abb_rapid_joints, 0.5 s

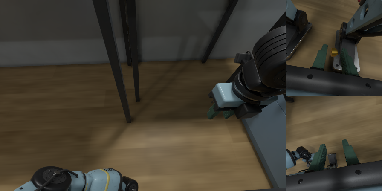R joints 108 53 -58 134 -98 108 74, 461 -226 530, 1 0 -100, 1 -100 0, 36. L joints 76 5 -120 57 -68 65 -133, 104 56 112, -90 -4 -43, -5 100 0, 30. Torso joints 7. Base. Head -3 58. Camera 315 -3 877, 53 -3 -84, -5 -100 0
T_ROB_R: MoveAbsJ [108.0,52.8,-57.6,134.3,-98.0,107.8,74.4], vmax, fine, tool0;
T_ROB_R: g_MoveTo 36.2;
T_ROB_L: MoveAbsJ [76.0,5.0,-120.4,57.1,-67.9,65.2,-132.7], vmax, fine, tool0;
T_ROB_L: g_MoveTo 30.2;
Set_torso [7.3];
Set_base [0.0,0.0,0.0];
Set_head [-2.9,57.7];

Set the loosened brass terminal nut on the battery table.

T_ROB_L: MoveAbsJ [75.6,5.0,-120.6,57.2,-68.2,64.7,-132.6], vmax, fine, tool0;
T_ROB_L: g_MoveTo 7.2;
Set_base [0.0,-0.1,0.0];
Set_head [-2.9,57.6];
